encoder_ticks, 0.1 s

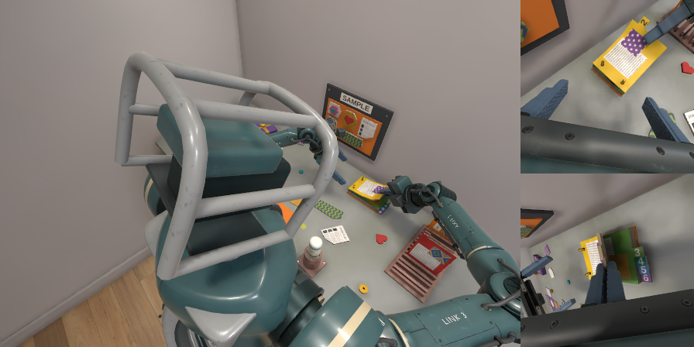R joints 88 31 -104 74 -59 38 30, 602 -60 68, 25 63 -73, 2 -76 -65, 4. L joints 51 34 -47 92 -110 64 -17, 578 98 84, 39 -58 -71, -83 -56 0, 110. Torso joints 338. Base. Camera -54 -208 774, 42 53 -73, 75 -66 -4
3050,2406,859,2895,1378,2482,2395,4,2624,2440,1518,3091,796,2775,1853,110,338,0,0,2048

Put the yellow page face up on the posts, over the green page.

3083,2372,806,2890,1328,2488,2455,0,2625,2440,1518,3090,796,2775,1853,110,338,0,0,2048
